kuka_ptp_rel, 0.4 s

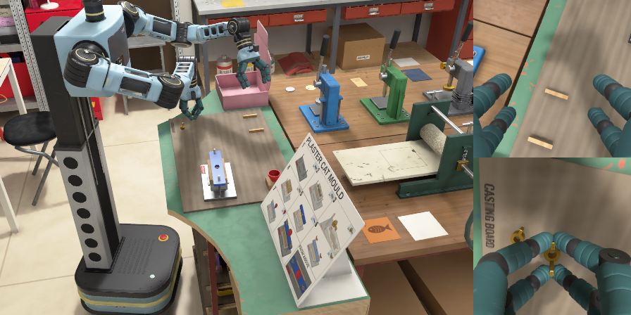R joints 65 -12 -96 78 -114 85 -115, 322 151 914, 0 0 -100, 89 45 0, 0, tips 19 -6 130, 19 8 130, -19 6 130, -19 -8 130. L joints 50 39 -40 93 -109 77 -111, 583 146 1068, 32 -48 -82, -83 -56 0, 75, tips 19 46 131, 19 -45 131, -19 -45 131, -19 45 131. Torso joints 800. Base. Camera 673 -1583 1903, -8 82 -57, 100 8 -2

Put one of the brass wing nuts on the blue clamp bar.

R: PTP_REL {A1 0.88, A2 5.11, A3 1.10, A4 5.12, A5 0.37, A6 0.90, A7 3.28}
L: PTP_REL {A1 0.06, A2 -0.09, A3 -0.06, A4 -0.06, A5 -0.06, A6 0.02, A7 0.04}
